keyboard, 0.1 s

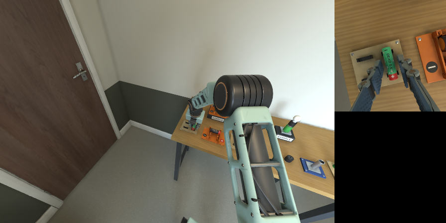R 182 662 591, 14 94 31, 91 0 -41, 33. Base. Camera 699, 0 67 74, 100 0 0

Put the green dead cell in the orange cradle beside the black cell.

> x20
